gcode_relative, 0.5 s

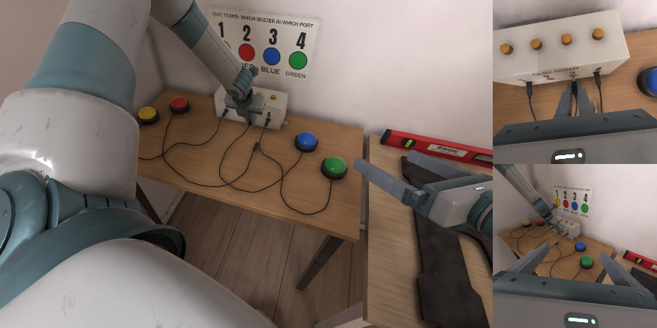R 537 26 282, 49 78 -39, 81 -57 -12, 128. L 676 494 57, 44 16 -88, 34 -94 0, 13. Base. Camera 114 50 641, 49 41 -77, 64 -77 0

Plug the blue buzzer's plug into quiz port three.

T1 G91 G1 X0.0 Y-0.2 Z0.0
T2 G91 G1 X15.8 Y5.6 Z-0.3 A0.2 B0.0 C0.5 S0.2
